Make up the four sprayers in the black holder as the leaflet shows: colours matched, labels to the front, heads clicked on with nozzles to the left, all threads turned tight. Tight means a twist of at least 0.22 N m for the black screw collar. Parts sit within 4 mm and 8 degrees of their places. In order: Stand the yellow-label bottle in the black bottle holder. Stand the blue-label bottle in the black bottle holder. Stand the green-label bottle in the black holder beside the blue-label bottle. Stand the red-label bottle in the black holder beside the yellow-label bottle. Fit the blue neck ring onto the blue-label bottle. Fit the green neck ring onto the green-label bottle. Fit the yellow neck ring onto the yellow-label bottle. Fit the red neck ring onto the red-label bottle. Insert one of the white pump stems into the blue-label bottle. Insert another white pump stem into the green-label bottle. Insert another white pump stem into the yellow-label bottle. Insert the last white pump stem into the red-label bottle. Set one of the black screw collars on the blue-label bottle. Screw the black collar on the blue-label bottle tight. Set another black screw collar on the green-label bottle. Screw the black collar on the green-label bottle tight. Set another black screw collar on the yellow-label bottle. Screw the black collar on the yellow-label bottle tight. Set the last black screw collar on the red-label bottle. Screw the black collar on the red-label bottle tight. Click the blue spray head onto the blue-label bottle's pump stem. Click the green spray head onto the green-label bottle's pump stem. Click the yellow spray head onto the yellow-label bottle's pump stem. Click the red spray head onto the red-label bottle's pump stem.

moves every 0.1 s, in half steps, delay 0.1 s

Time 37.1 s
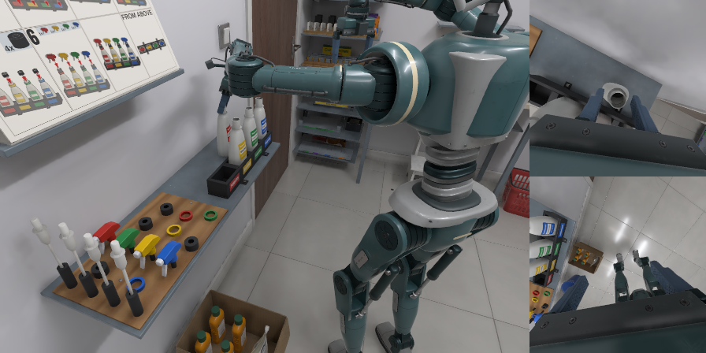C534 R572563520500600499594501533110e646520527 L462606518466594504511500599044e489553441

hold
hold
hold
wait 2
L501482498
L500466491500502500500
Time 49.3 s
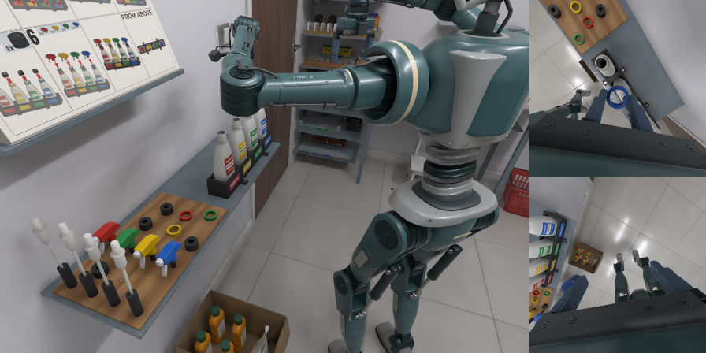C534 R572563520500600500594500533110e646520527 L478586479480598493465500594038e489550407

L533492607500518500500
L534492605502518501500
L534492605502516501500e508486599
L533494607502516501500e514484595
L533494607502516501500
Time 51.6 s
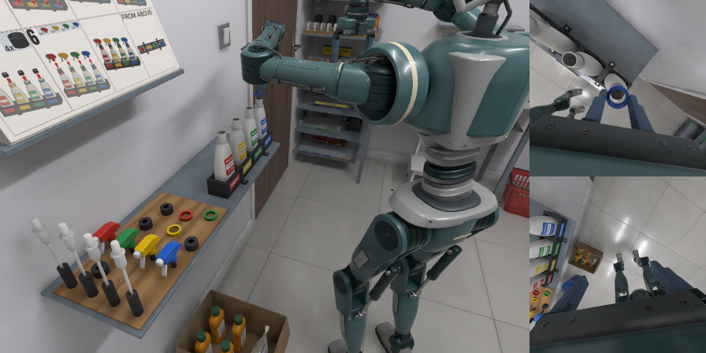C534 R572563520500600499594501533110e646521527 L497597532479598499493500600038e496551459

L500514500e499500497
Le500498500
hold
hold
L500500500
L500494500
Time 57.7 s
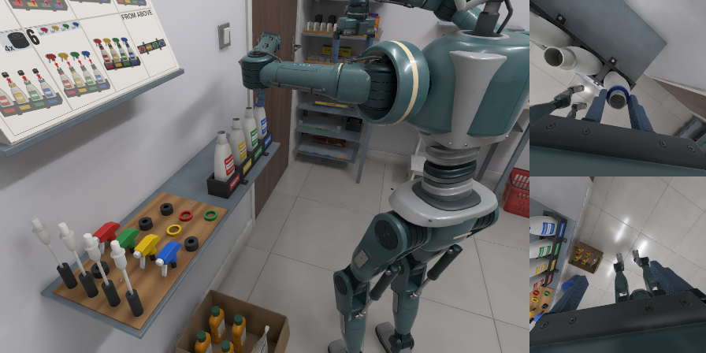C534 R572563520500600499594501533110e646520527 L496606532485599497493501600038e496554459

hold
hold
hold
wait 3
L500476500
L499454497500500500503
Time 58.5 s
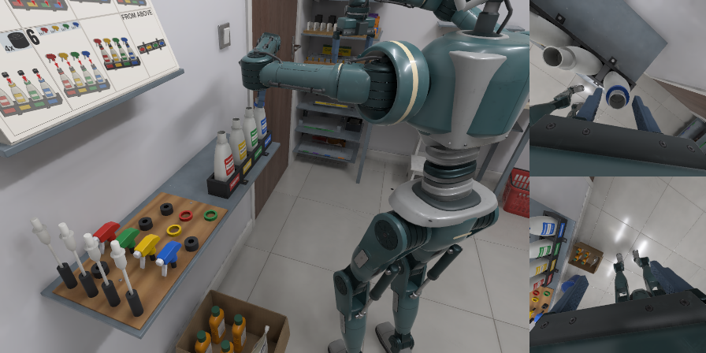C534 R572563520500600499594501533110e646520527 L496606532485599497493501600054e496554459

L501446489
L499454475
Re500502500 L497464445499502497500e478484449
L496474416e470488424
L494488395500502496500e467498398
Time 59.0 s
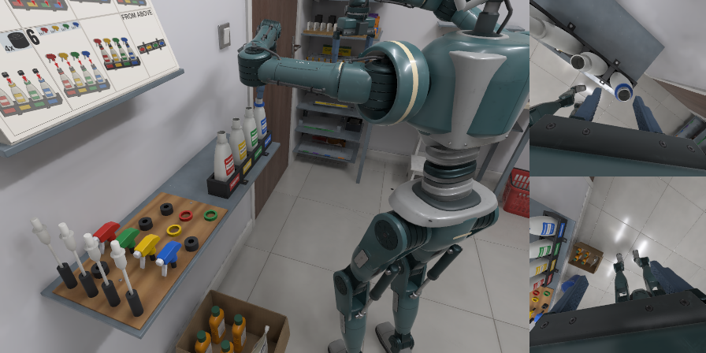C534 R572563521500600499594501533110e646521527 L496595527485599498494501600057e494550454

L493500390500504496500
L489510388500504496500
L489518388500504496500
L488524390498504495500
L487528392498504495500
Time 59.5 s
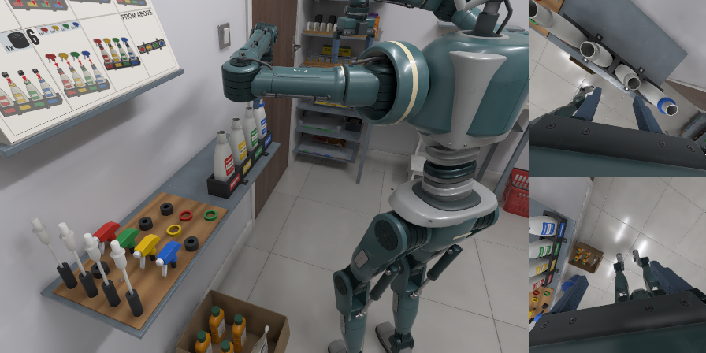C534 R572563521500600499594501533110e646521527 L493595496488599499497501600057e487551420

L485530393498504495500
L482534394500504496500
L481536396500504496500
L478538397501506494500e539496395
L475542399499506493500e546498404
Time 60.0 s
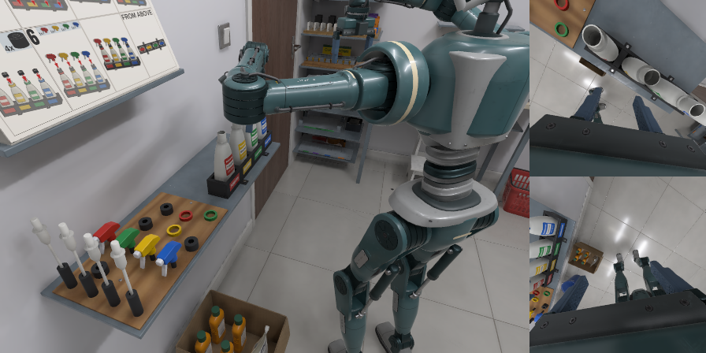C534 R572563520500600499594501533110e646521527 L489603471491600499501501600057e492551396

L473544403500504496500
L468548405500504496500
L464550408500504496500
L458552411500504496500
L454554416500504496500e533498463
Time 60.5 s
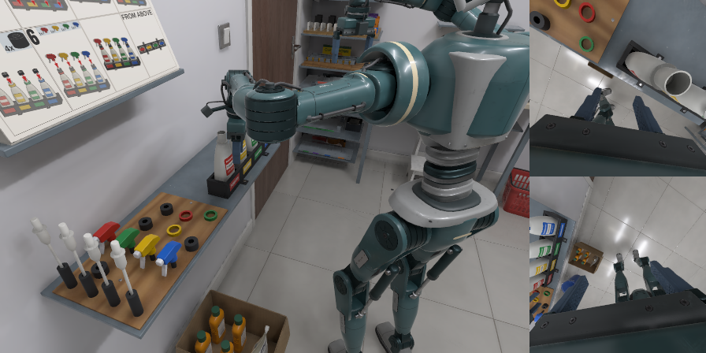C534 R572563520500600499594501533110e646521527 L480614445496600500505500600057e504549374

L448558422500504496500e522502477
L445562429499504497500e509504491
L444568440499504497500e496504503
L449570454499502497500e483506516
L465562470e483510516
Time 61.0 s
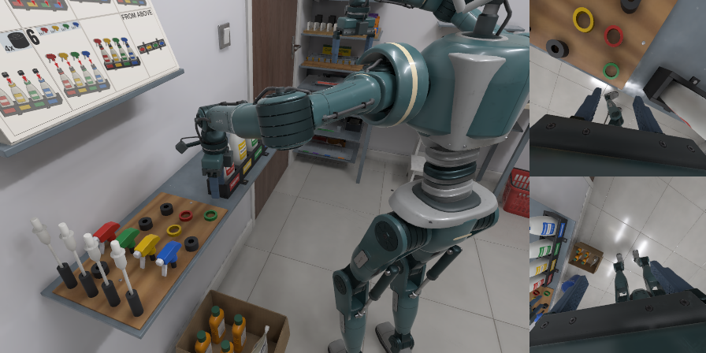C534 R572563520500600499594501533110e646521527 L466630426499600500509500600057e509549369

L482548487500502500500
L494526495
L498510499
hold
hold
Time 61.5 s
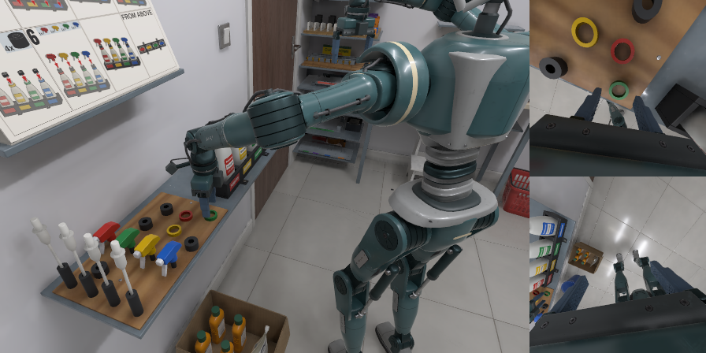C534 R572563520500600499594501533110e646521527 L461641422500600500510500600057e506550372

hold
L502516501
L501532503
L499536502
L499532502
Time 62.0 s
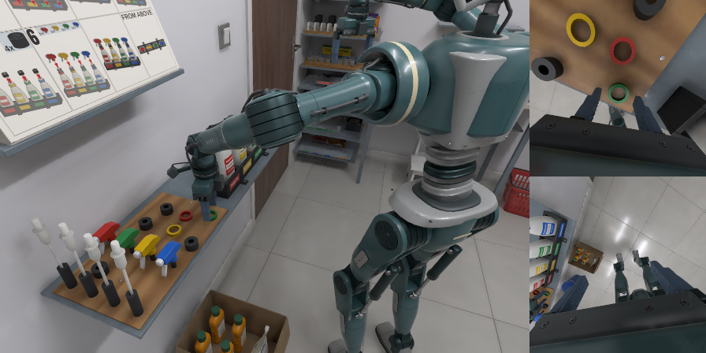C534 R572563520500600499594501533110e646521527 L461645422500600500510500600057e505551374

L500520500
hold
hold
L500498500501500498472
hold
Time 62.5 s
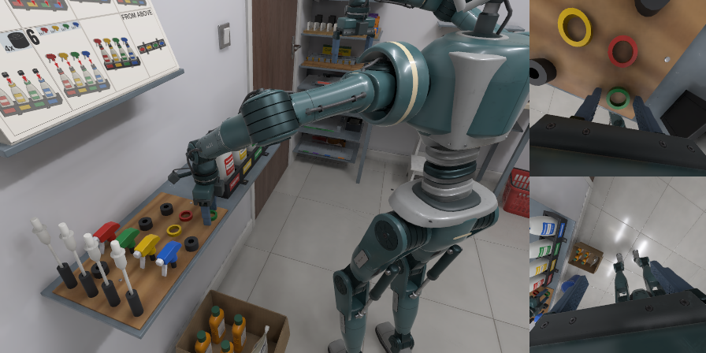C534 R572563520500600499594501533110e646521527 L461648422500600500510500600057e503551376

hold
hold
hold
hold
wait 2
L504478502
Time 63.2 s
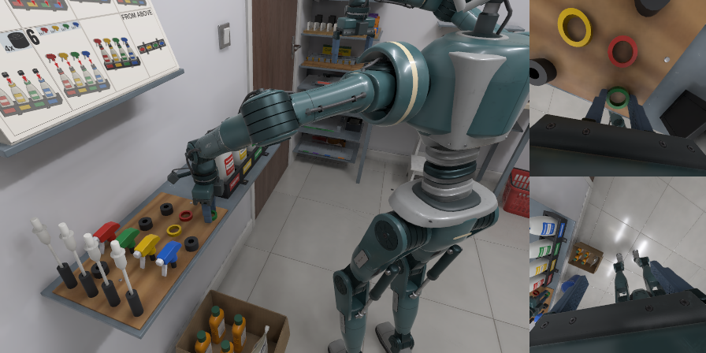C534 R572563520500600499594501533110e646521527 L461648422500600500510500600037e503551376

L508454506
L520432518
L534422536e519494478
L543420549e513496486
L548424558e504498495
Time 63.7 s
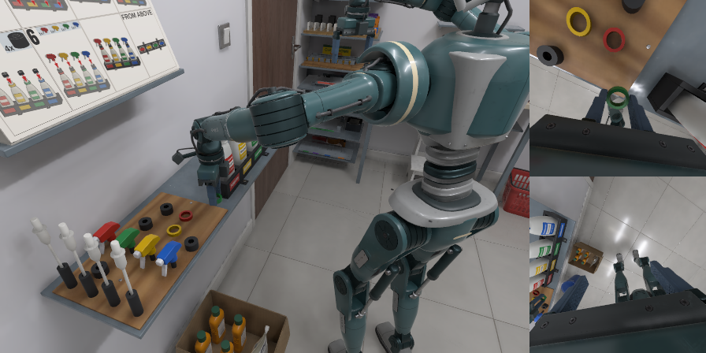C534 R572563520500600499594501533110e646521527 L466633427500600500510500600037e507549371

L551428564498500499500e496500505
L549432570
L544436574500500500500
L540436579
L536438583500500500500
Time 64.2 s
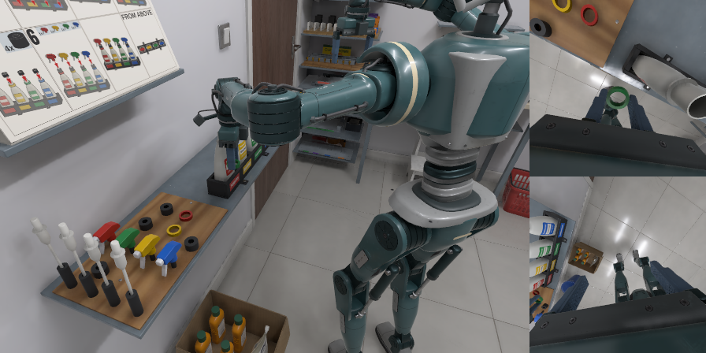C534 R572563520500600499594501533110e646521527 L479615445500600500510500600037e505549374

L531442588
L525446592
L522448594500500500500
L514450595
L511452598
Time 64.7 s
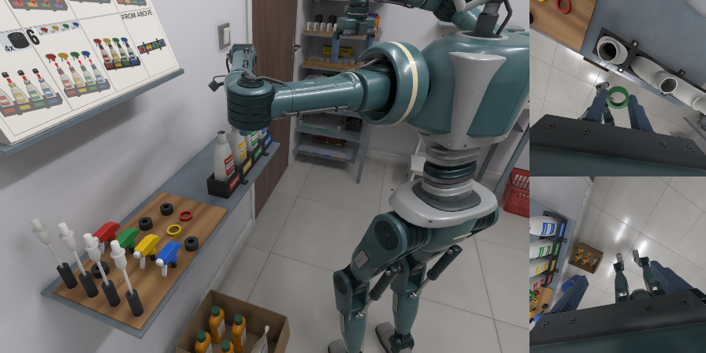C534 R572563520500600500594500533110e646521527 L487599471501600499510500600037e492551396

L506454600
L501458600
Re502500501 L498460601501500503500e488488605
L497462600
L497470590
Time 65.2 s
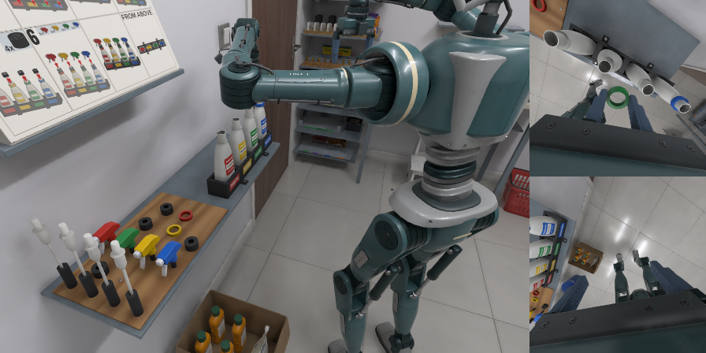C534 R572563520500600500594500533110e646521527 L488589495501600499510501600037e487551419

L497486572
L496502545
L496512522
L499512506
L501506503
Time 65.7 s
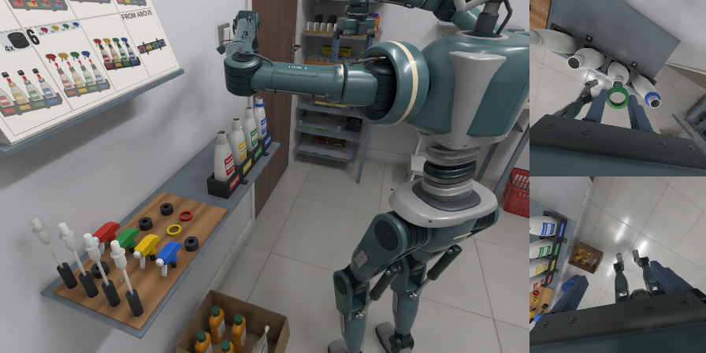C534 R572563520500600499594501533110e646521527 L487588508500600500510500600037e488549435

hold
L500502500
hold
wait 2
L500516500
L499534497
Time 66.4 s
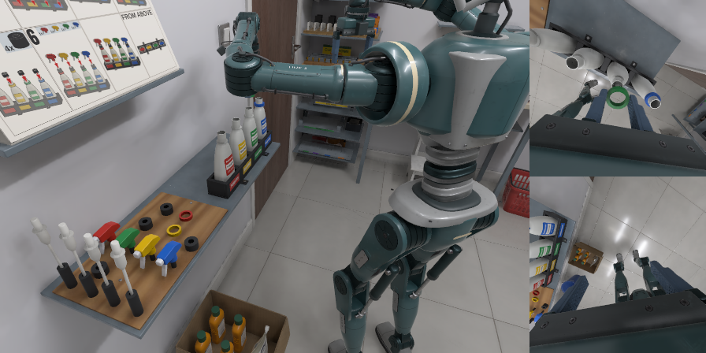C534 R572563520500600499594501533110e646521527 L488588508500600500510500600037e488549435

L499548497
L498548499
L500538500
L500526500
L500514500
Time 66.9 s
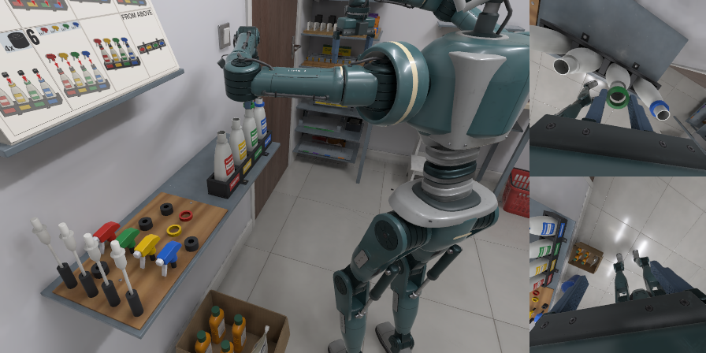C534 R572563520500600499594501533110e646521527 L487599508500600500510500600037e488553433

hold
hold
hold
L500500500
L501494498
L500492500
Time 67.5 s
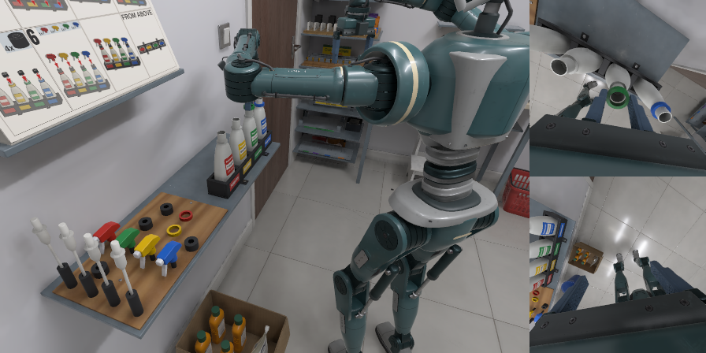C534 R572564521500600499594501533110e646521527 L488599508500600500510500600037e488553433

hold
hold
L500500500
L500502500
L498508499
L498512499
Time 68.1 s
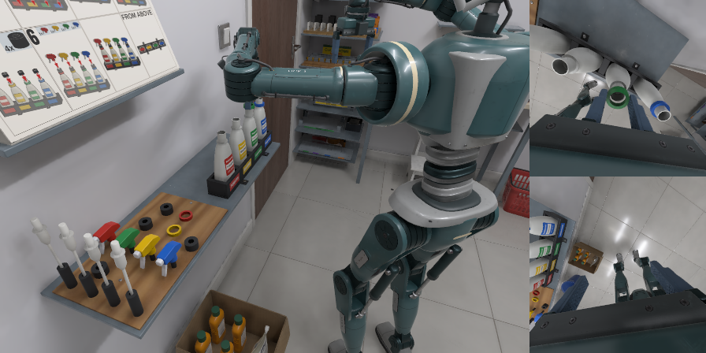C534 R572563520500600499594501533110e646521527 L488599508500600500510500600037e488553433

L498510499
hold
hold
hold
L500514500
L501528503
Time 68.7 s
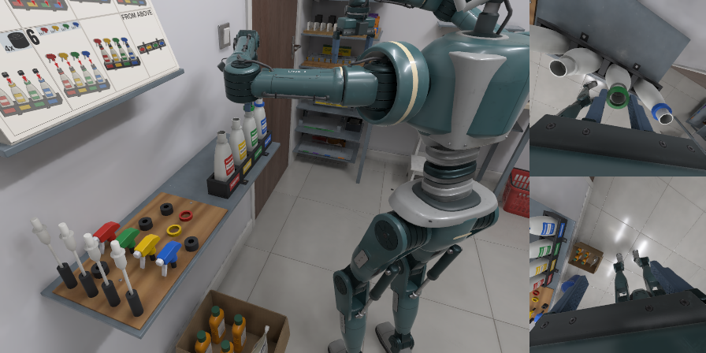C534 R572563520500600499594501533110e646521527 L487600508500600500510500600037e488553433

L500532500
L500522500
L500512500
hold
hold
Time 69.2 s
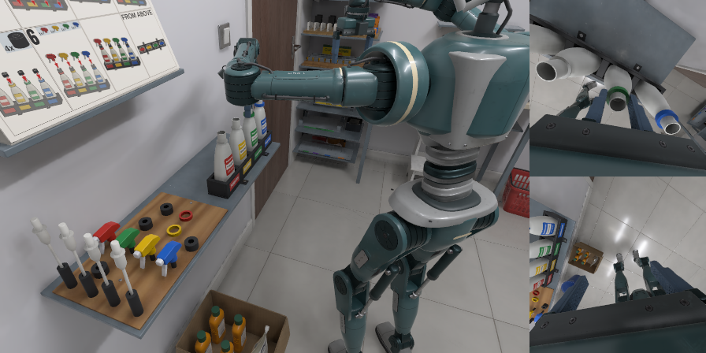C534 R572563520500600499594501533110e646521527 L487606508500600500510500600037e488555433

hold
L500502500500500500517
hold
hold
hold
hold
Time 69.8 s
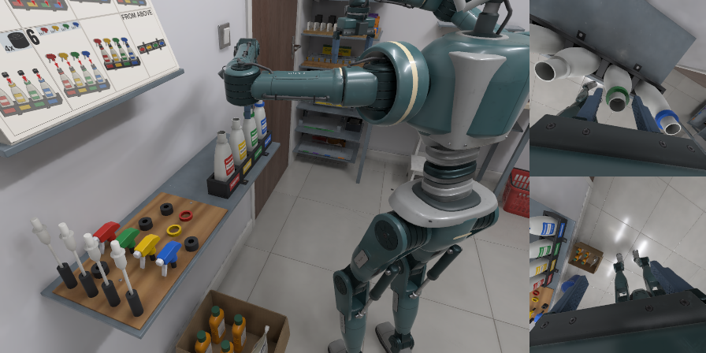C534 R572563521500600499594501533110e646521527 L487606508500600500510500600054e488555433

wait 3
L500478500e499488497
L499456497500500500503e499482497
L501446489e499484493
L503452475500498500500e499488479
L502464445500496500500e497490450
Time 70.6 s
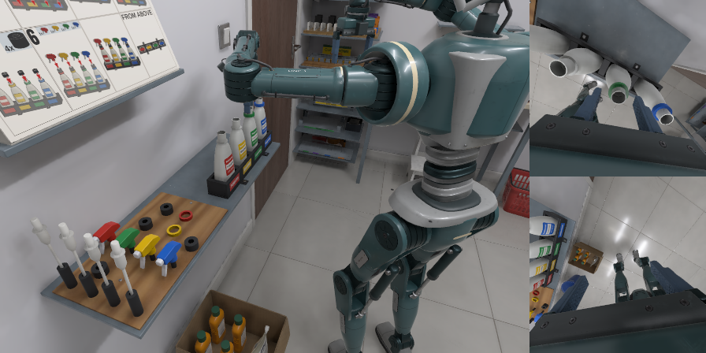C534 R572563521500600499594501533110e646521527 L487599507500600500510500600057e488552432

L500476416500496500500
L500490398500496500500
L499498391501494498500
L496508387499494497500
L493516388498494499500
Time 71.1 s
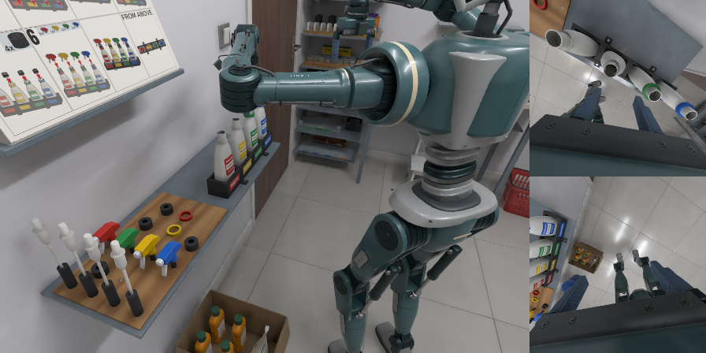C534 R572563520500600499594501533110e646521527 L487593486500600501506499600057e488551411

L488522390498494499500
L483526392498492499500
L477530396498492499500e547500407
L471534398500494500500e552502414
L464538403501494498500e550502427
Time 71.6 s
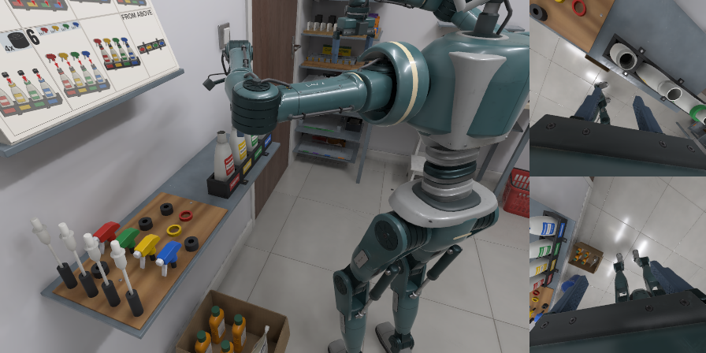C534 R572563520500600499594501533110e646521527 L483599457500600500499500600057e498550384

L457542409501494498500
L448544413500492500500
L444546418498492499500
L438550422498494499500
L435552427500494500500e509504491
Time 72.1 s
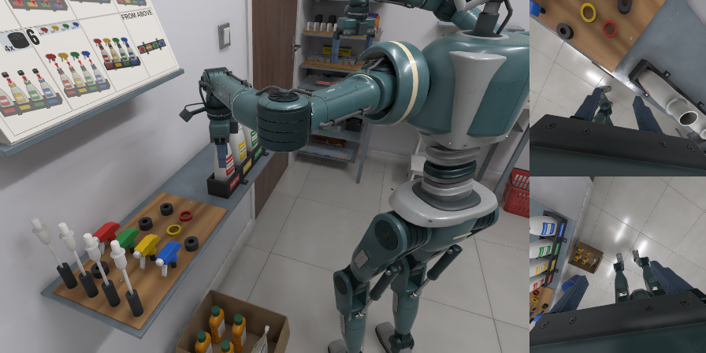C534 R572563520500600499594501533110e646521527 L471610434500600501493499600057e509550369

L431552432500494500500e501512498
L429554435499494502500
L427556439499494502500
L427558443500494500500
L431564449500494500500
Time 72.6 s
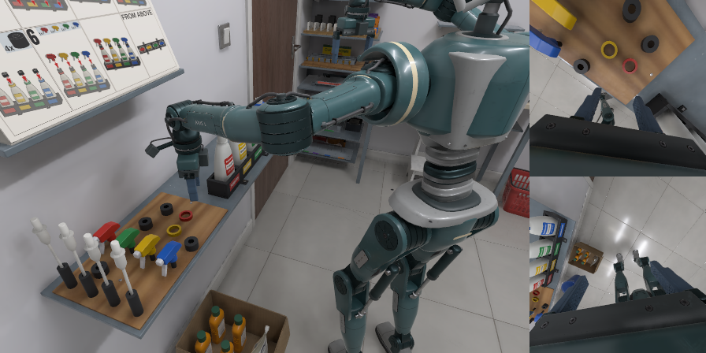C534 R572563520500600499594501533110e646521527 L452624416500600500488500599057e508551369

L438566457
L457558473499498502500
L477544487501498503500
L493526497
hold
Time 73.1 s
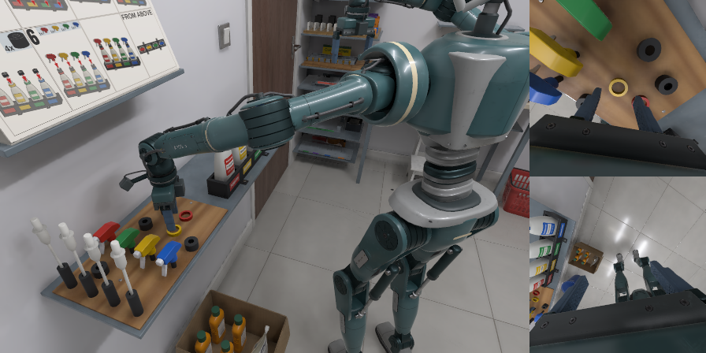C534 R571563521500600499594501533110e646521527 L439639406500600501484500599057e502554378

L501502503
hold
hold
hold
L499516502498498499500
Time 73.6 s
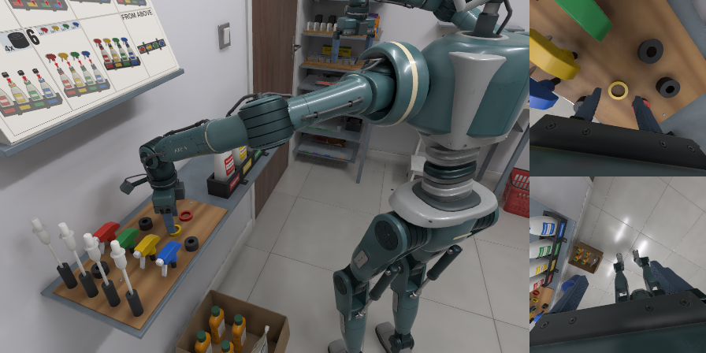C534 R572563520500600499594501533110e646521527 L439641406500600501484499599057e501554378

L499530502
L498536504498500499500
L499530502
L499518502
L501506498
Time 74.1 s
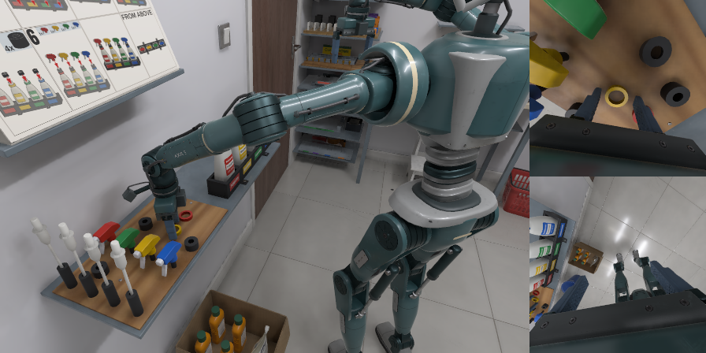C534 R572563520500600499594501533110e646521527 L439648407500600499484501599057e499555382

hold
L500500500500500500472
hold
hold
hold
hold
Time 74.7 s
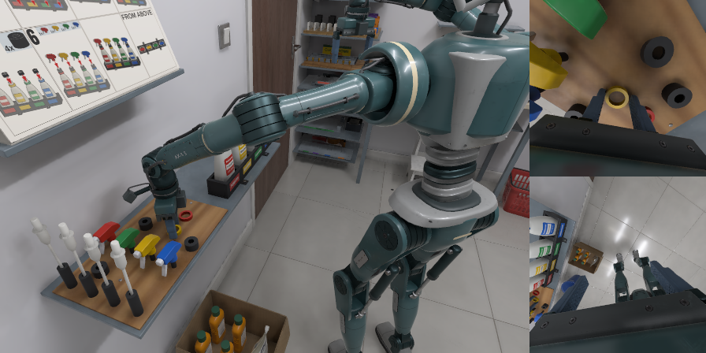C534 R572563520500600499594501533110e646521527 L438648407500600500484501599038e498555383

hold
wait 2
L504480502e510504485
L509456504
L524434514
L541424526500502500500
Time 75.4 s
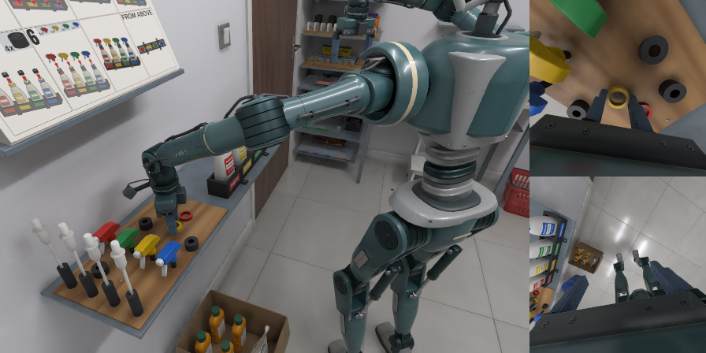C534 R571563521500600499594500533110e646521527 L439644407500600500484500599037e500555379

L553422538
L558424545500502500500
L560426551
L558428554499502497500e513496486
L553428561
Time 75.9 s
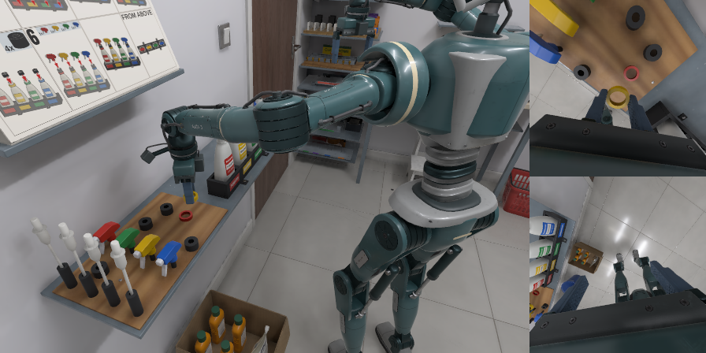C534 R572563520500600499594500533110e646521527 L453624417499600500485500599037e508550370

L549428565501502498500
L545432568500504500500
L543434573500504500500
L538438578
L534440583500502500500
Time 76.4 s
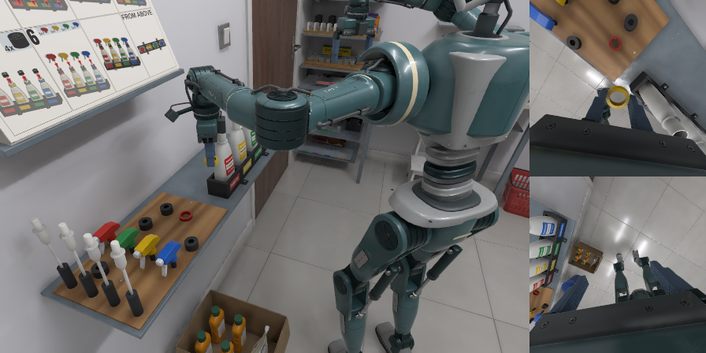C534 R572563520500600499594500533110e646521527 L465605434500600499488501599037e507550371

L529446587
L525450592500504500500
L522456594
L520460598
L518466602500502500500
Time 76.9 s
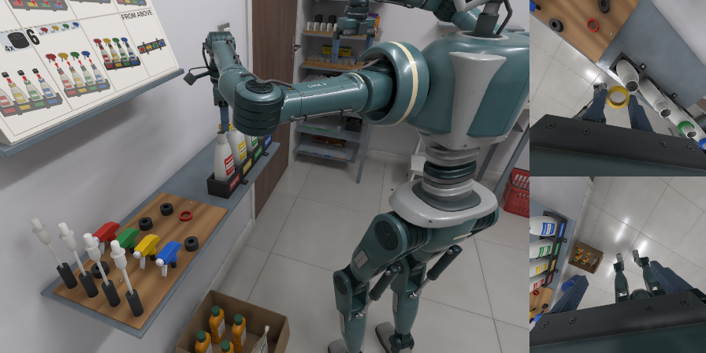C534 R572563520500600499594500533110e646521527 L473591457500600499490501600037e496550387

L516472601
L514482591502502501500
L511494574502502501500
L508508548
L504518524
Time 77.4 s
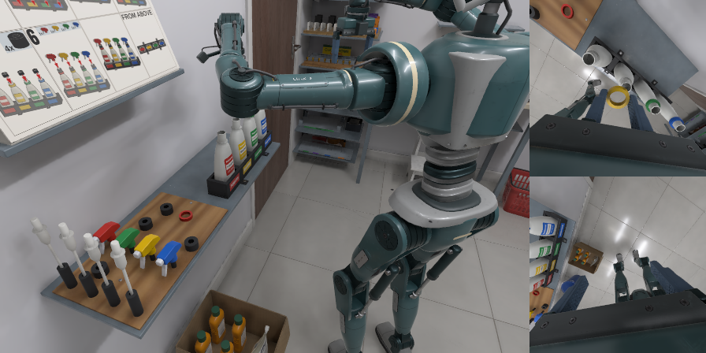C534 R572563521500600499594501533110e646521527 L478586482500600499492501600037e488551412

L501514507
L499506502
hold
hold
hold
hold
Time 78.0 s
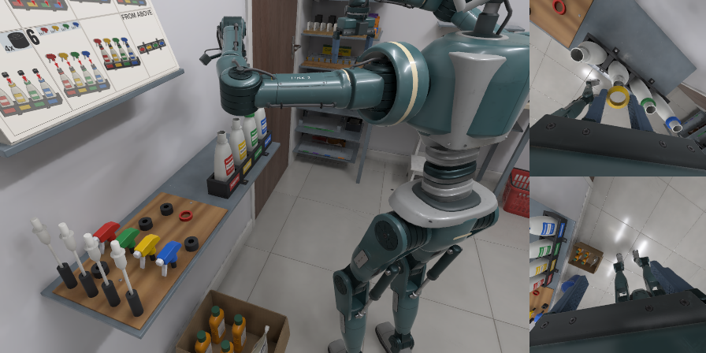C534 R572563520500600499594501533110e646521527 L479588484500600500492500600037e488552412

hold
L498516499
L497534501
L497546501
L497546501
L500538500
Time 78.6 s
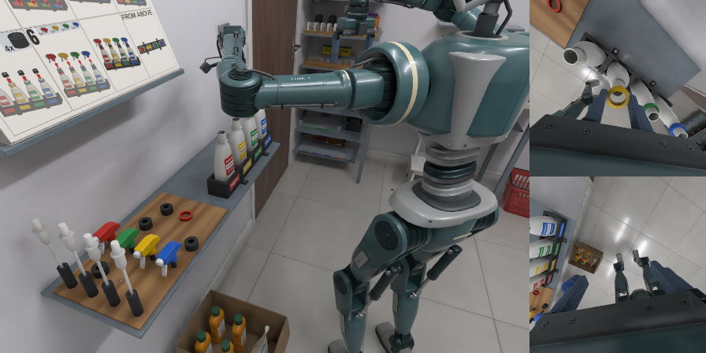C534 R572563520500600499594501533110e646521527 L478595484500600499492501600037e488552411

L500526500
L500514500
hold
hold
hold
L502514501
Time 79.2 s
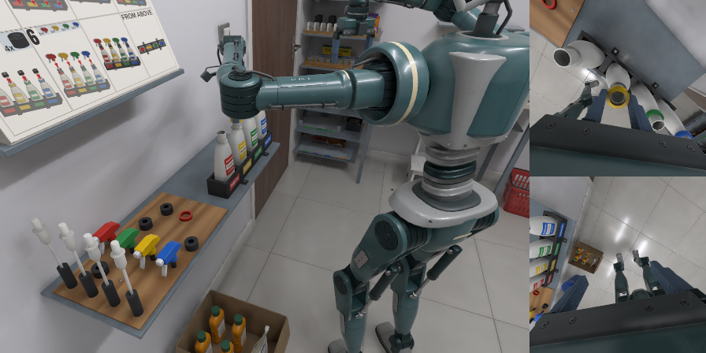C534 R572563520500600499594501533110e646521527 L478600484500600500492500600037e488553410

L502528501
L502530501
L499522502
hold
L500504500
